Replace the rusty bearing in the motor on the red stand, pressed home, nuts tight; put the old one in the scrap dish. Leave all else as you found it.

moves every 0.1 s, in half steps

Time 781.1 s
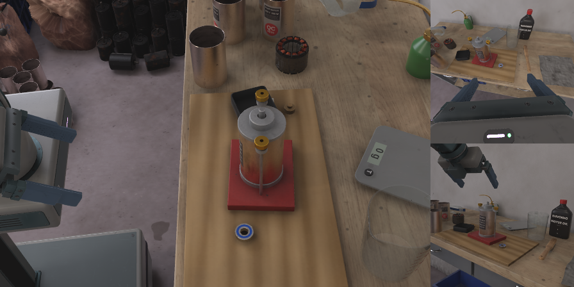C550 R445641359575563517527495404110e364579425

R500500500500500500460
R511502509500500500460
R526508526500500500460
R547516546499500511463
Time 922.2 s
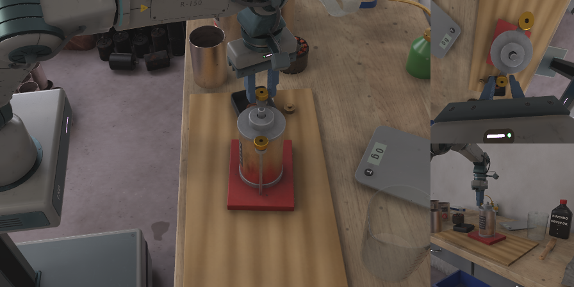C550 R511673423500600500412500452031e430603391

R500500500500380500500e513526465
R500500500500378500500
R500500500500386500500
R500500500500428500500
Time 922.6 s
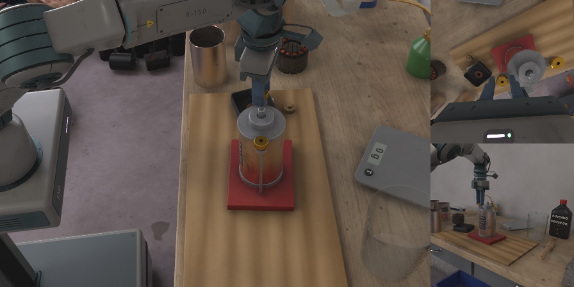C550 R512673423500600500477500403031e432609385

hold
hold
hold
R498500501500512500487
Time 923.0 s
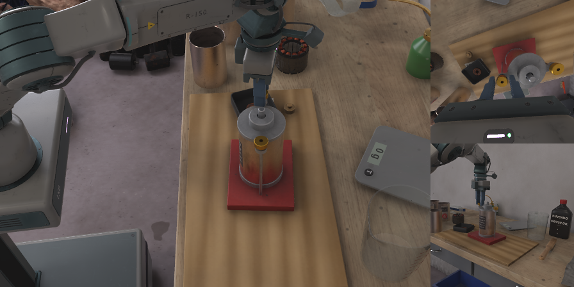C550 R512673423500600500480500402031e432609384

R498500501500530500500
R500500500500566500500
R500500500500600500500
R500500500500618500500e492480528
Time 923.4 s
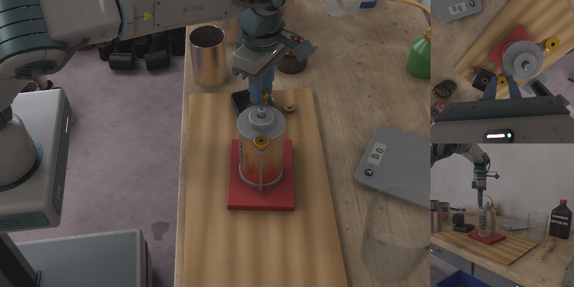C550 R512673423500600500431500427024e431606388

R500500500500622500493
R500500500500622500500
R500500500500620500500
R500500500500620500500
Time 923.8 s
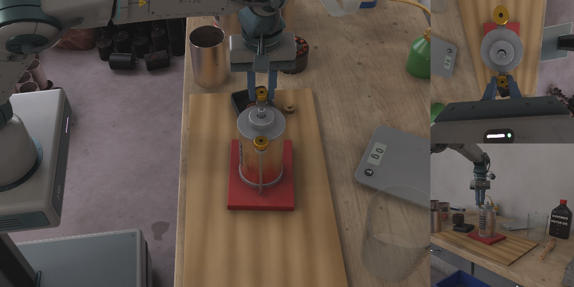C550 R512673423500600500400500508024e429602394

R499500498500622500500e493486527
R499500498500622500500
R498500499500620500500
R498498501500620500500
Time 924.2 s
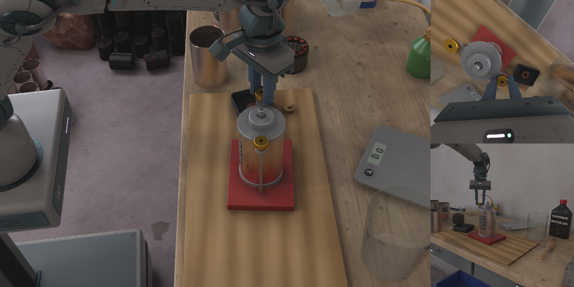C550 R512673423500600500444500583024e428599401

R498498501500622500500
R498498501500622500500e497492524
R498498501500620500500
R498498501500620500500
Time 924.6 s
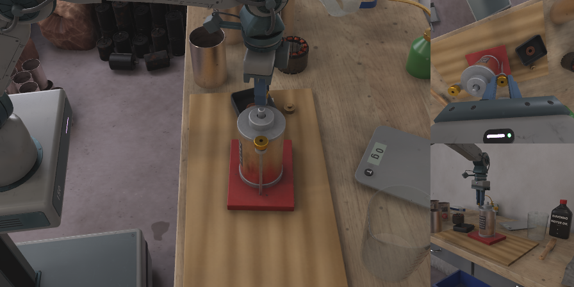C550 R512674423500600500530500595024e427597407

R498498501500620500500
R498498501500620500500
R498498501500622500500
R498498501500622500500e499496519
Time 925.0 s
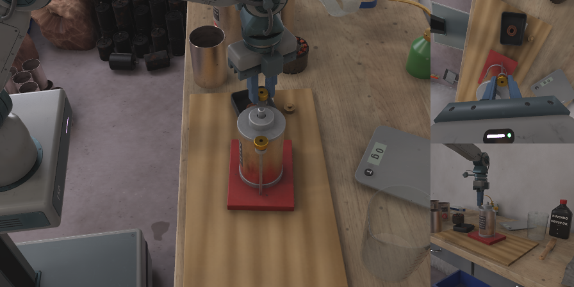C550 R512674423500600500593500536024e426596413

R498498501500620500500
R500498500500620500500
R500498500500614500500
R501498502500572500500
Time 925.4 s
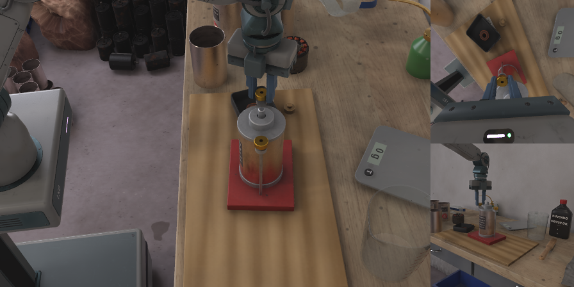C550 R512674423500600500589500455024e426595417

R501498502500526500500
hold
hold
R500498500500488500510
